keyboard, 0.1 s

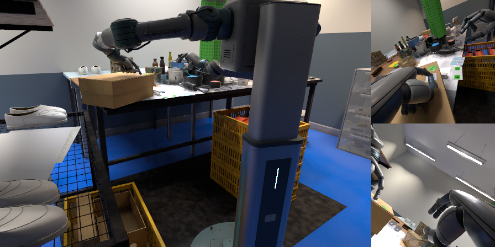R -25 102 1301, -67 45 59, -34 -89 29, 27, tips 15 27 121, 24 69 123, 6 69 123, -8 31 78, -18 32 70. L -268 157 1211, 35 94 -2, -26 8 -96, 0, tips 33 -78 94, 29 -110 115, 6 -29 74, -8 -26 69, -19 -28 64. Camera 1083, 0 32 95, 100 -1 0

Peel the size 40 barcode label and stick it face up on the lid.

R> d18 w8 i1 e3 j1 x1
